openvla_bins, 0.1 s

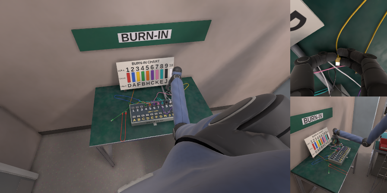R 263 -33 1261, 3 64 76, 92 29 -27, 3, tips 0 -17 158, 15 5 160, -15 14 160. Base. Head -35 50. Camera 952, 0 -64 -77

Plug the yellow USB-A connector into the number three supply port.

128 127 128 128 128 128 0 128 129 127 128 126 127 128 127 128 128 128 128 128 128
